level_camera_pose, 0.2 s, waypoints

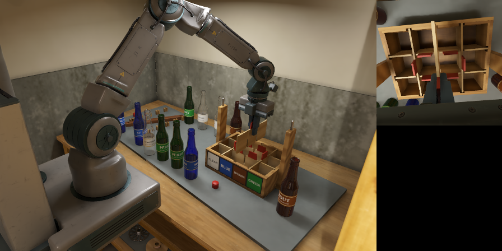R 233 446 861, 0 100 0, 70 0 -72, 3. Base. Camera 1477, 0 44 90, 100 0 0
R558611465500600500570500428003 B500500500

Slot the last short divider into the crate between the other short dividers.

R558617466500600500570500428000
